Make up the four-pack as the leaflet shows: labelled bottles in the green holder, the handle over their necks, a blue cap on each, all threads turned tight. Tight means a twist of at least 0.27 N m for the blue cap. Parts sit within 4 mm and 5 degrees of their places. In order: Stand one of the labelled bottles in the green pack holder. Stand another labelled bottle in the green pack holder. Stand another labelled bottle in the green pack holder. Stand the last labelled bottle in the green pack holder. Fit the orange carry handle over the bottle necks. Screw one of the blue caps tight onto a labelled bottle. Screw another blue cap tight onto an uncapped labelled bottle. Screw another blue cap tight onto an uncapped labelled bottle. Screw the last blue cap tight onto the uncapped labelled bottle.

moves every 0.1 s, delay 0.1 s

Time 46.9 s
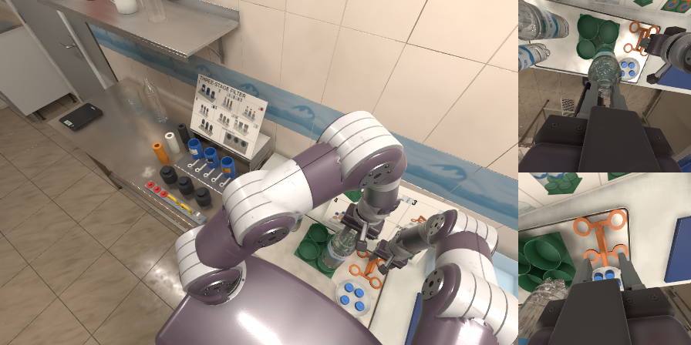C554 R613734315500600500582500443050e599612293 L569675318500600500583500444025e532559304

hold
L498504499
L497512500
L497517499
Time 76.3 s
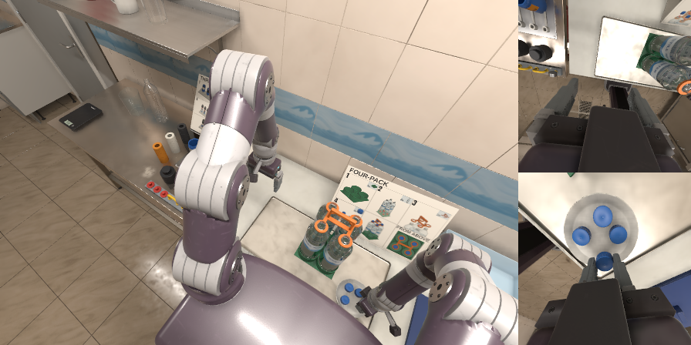C554 R595747280500600501586499551031e600620285 L503670365500600500583500444094e492552333

R499436499499478500500
R499435499499476501500
R500435499500475501500
R500435499500475501500
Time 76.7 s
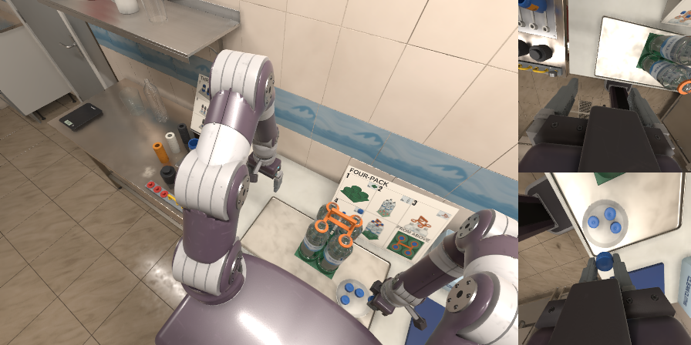C554 R595719280501600500566499575031e600592284 L503670365500600500583500444094e492552333

R498436502499474500500
R492440512499469500500
R485447525499464501500
R478460539499460501500e460469498 Le500500501
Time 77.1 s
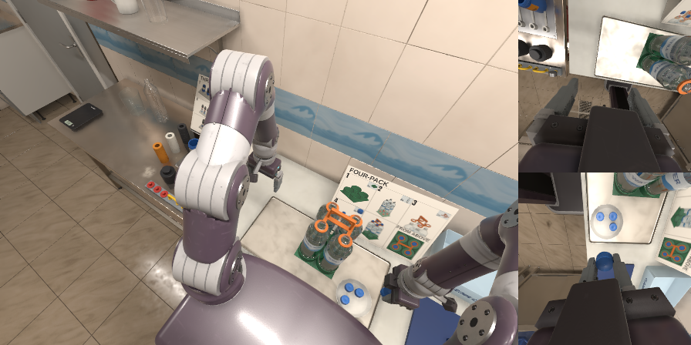C554 R593688285501600501523499597031e586559277 L503670365500600500583500444094e492552333

R471473548500456500500
R465481552503455500500
R461486552506456500500
R455491547507456499500
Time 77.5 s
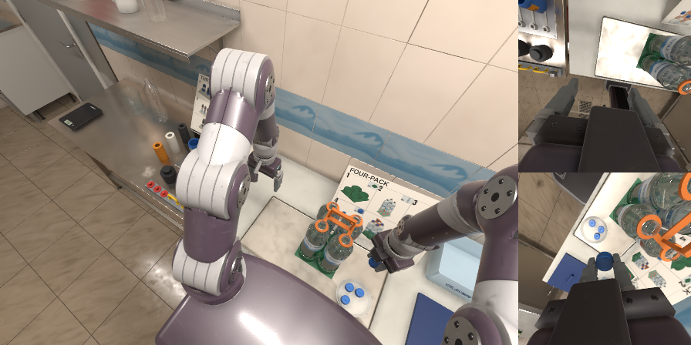C554 R580677306501600503459498591031e570554281 L503670365500600500583500444094e493551333

R450496542507456498500
R450499538508458498500
R455501534508461497500
R467503526508470497500
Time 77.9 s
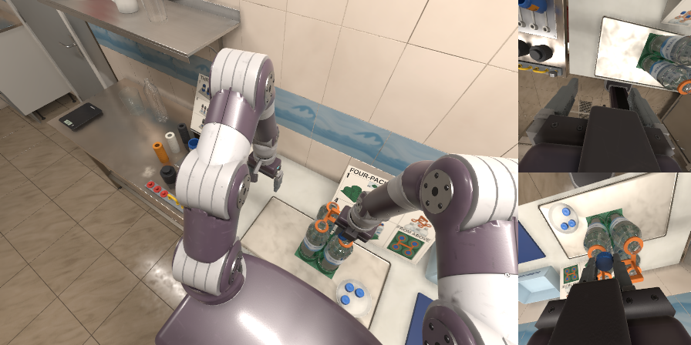C554 R560676324501599513412494547031e557557286 L503670365500600500583500444094e493551333

R479504518507480498500
R490502509504490499500
R497500501502497500500
hold
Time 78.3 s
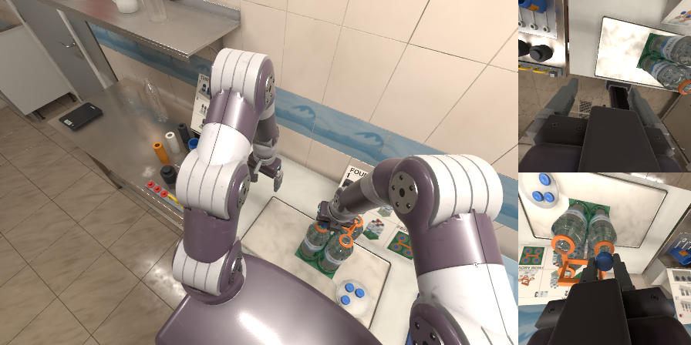C554 R552677331500598520403495523031e554559287 L504670365500600500583500444094e493551333

hold
R500507499
R501514500
R501511501
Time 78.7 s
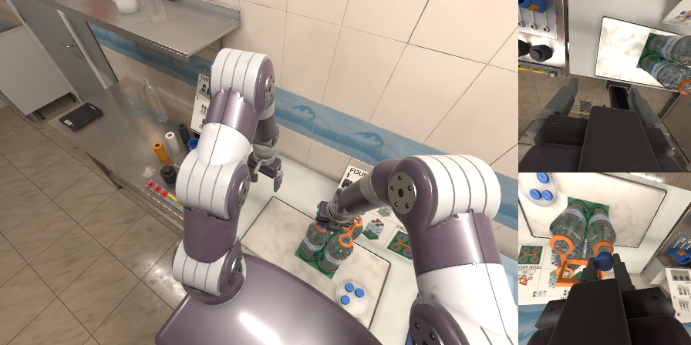C554 R552678331499598521403494523031e554560288 L503670365500600500583500444094e493551333

R500506501
R500502501
R500500502
R500499503
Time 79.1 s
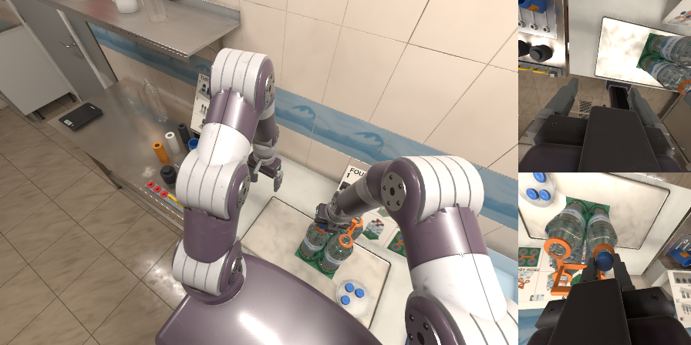C554 R552682332499598521403494523031e554563290 L503670365500600500583500444094e493551333

R500500503
R500501501496500500500
R500502500492500500500
R500503499488500500500
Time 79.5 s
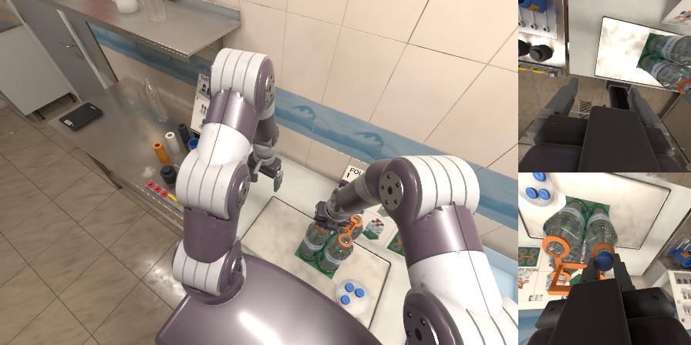C554 R552683334499599516403496523031e554565292 L503670365500600500583500444094e493551333

R500503498486500499500
R500502498490500499500
hold
hold
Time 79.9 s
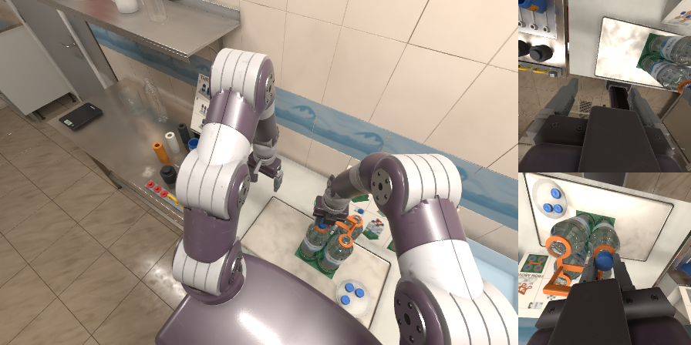C554 R552684333500600500403500523031e553568295 L503670365500600500583500444094e493551333

hold
hold
R500503498
R500506499500504501500
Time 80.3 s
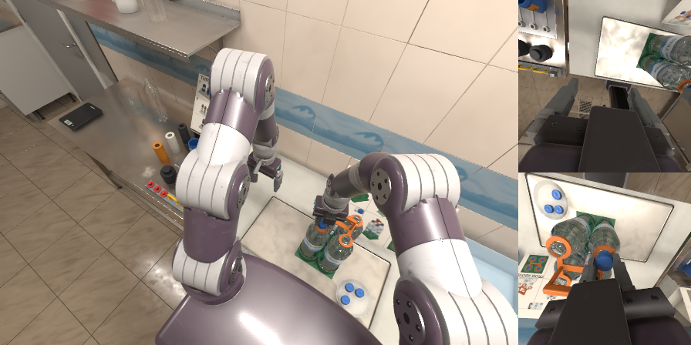C554 R552684333500600500403500523031e553569296 L503670365500600500583500444094e493551333

R500504499500524501500
R500503497500545500500
R500503497501554500500
R500503497501556500500
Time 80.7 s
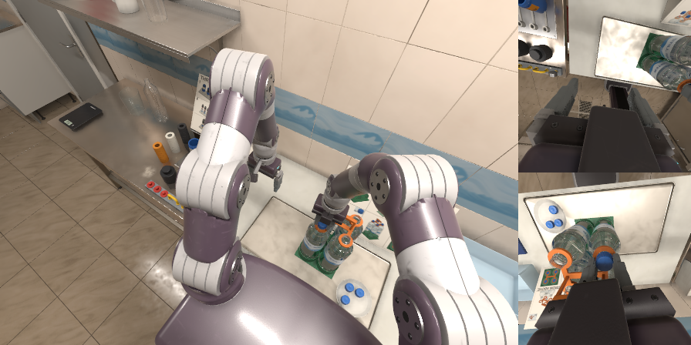C554 R552685334500600500424500565031e553569296 L503670365500600500583500444094e493551333

R500503498500556501500
R500503498500556501500
R500502498500556500500
R499502498500556500500
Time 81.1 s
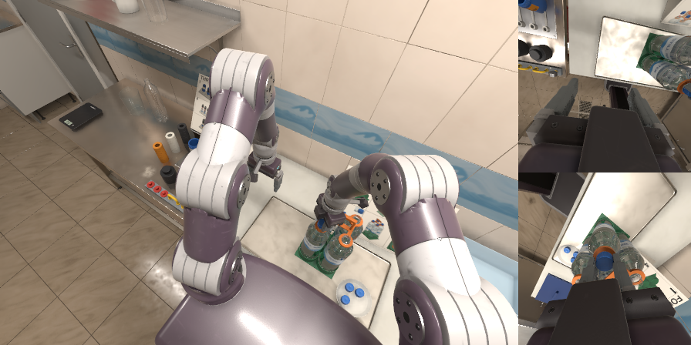C554 R552685333500600500499500600031e554569296 L503670365500600500583500444094e493551333

R499502498500557500500
R499502497501556500500
R499502497501556500500
R499502498500556501500
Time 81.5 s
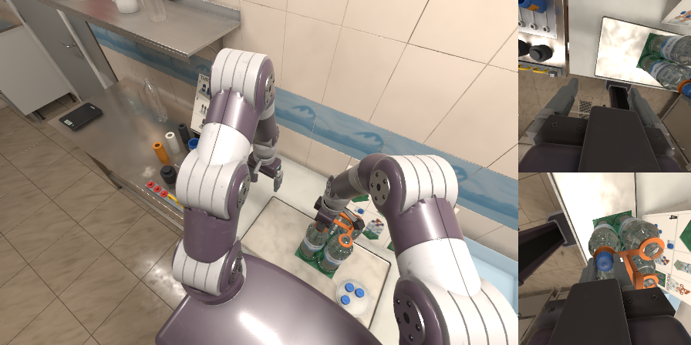C554 R552685333501600500575499566031e553569296 L503670365500600500583500444094e493551333

R500502499500556501500
R499502498500556500500
R499502498501557500500
R499501498501557500500
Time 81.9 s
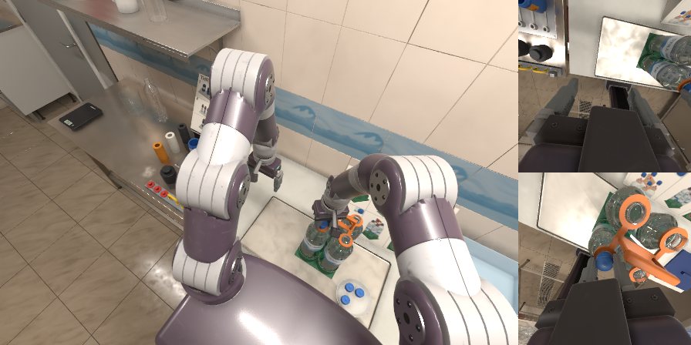C554 R552685333500600500600500497031e553569296 L503670365500600500583500444094e493551333

R500501499500556501500
R500501499500556501500
R500501499501556500500
R499501499501556500500
